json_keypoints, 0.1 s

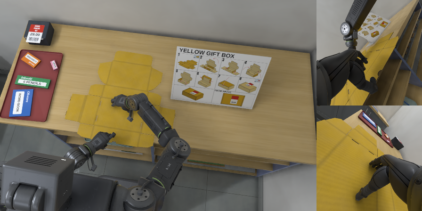R 511 -5 13, 2 3 -100, 25 97 4, 81, tips 13 -11 103, 18 89 104, 4 90 106, -11 90 102, -24 88 86. L 334 6 33, 33 -23 -91, -75 52 -41, 28, tips 13 -11 91, 13 -67 91, 5 -36 62, -8 -34 56, -18 -33 50. Base. Camera 76 -266 1303, 35 6 -93, 18 -98 0
{"right": {"points": [508.8, -9.1, 133.0, 498.0, -53.9, 11.3, 523.2, 43.5, 14.8], "thumb": [12.7, -10.6, 103.2], "index": [17.7, 89.0, 104.3], "middle": [3.6, 89.7, 105.7], "ring": [-10.5, 89.9, 102.2], "little": [-23.6, 87.9, 85.7]}, "left": {"points": [294.0, 34.1, 142.9, 315.9, 18.7, 23.4, 352.3, -6.3, 43.1], "thumb": [12.8, -10.9, 90.7], "index": [13.1, -67.4, 91.2], "middle": [5.3, -36.2, 62.5], "ring": [-8.0, -34.0, 55.8], "little": [-18.0, -32.5, 49.7]}, "base": [0.0, 0.0, 0.000]}

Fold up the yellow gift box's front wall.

{"right": {"points": [509.5, -7.6, 126.4, 497.5, -54.5, 5.7, 522.7, 42.9, 7.2], "thumb": [13.4, -9.4, 103.9], "middle": [3.5, 90.4, 106.5], "ring": [-10.6, 89.9, 102.2]}, "left": {"points": [300.1, 34.6, 116.3, 321.7, 19.4, -3.3, 358.4, -5.8, 16.4], "thumb": [13.0, -11.0, 90.4], "index": [13.1, -67.6, 91.3], "middle": [5.3, -36.1, 62.5], "ring": [-8.0, -34.0, 56.0], "little": [-17.8, -32.5, 50.0]}, "base": [0.1, 0.0, 0.000]}
